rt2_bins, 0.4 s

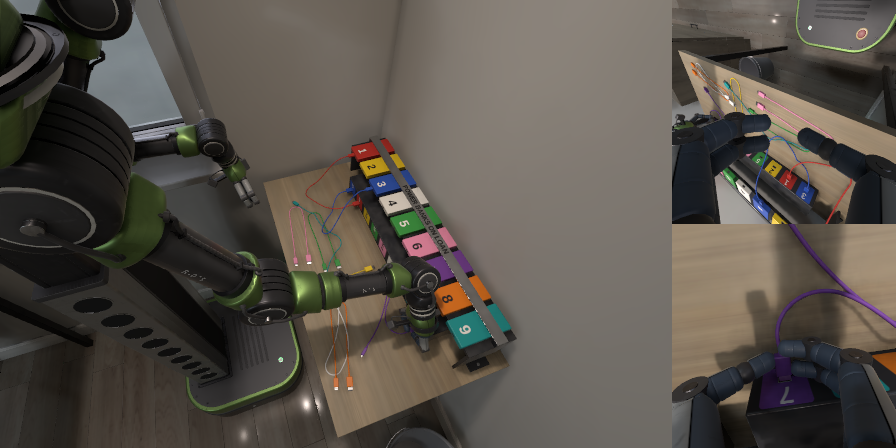R 548 -319 23, 2 7 -100, 3 100 7, 7, tips 0 -16 129, 12 3 131, -12 13 130. L 231 157 141, 24 -53 -82, 0 84 -54, 25, tips 0 22 130, 12 -20 130, -12 -21 131. Base. Camera 256 -504 910, 20 54 -82, 94 -33 1

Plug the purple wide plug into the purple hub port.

0 133 128 129 127 118 128 255 128 128 128 128 128 128 128 128 128 128 128 128 128 128 128 204 128 128 128 128 128 128 128 128 128 128 128 128
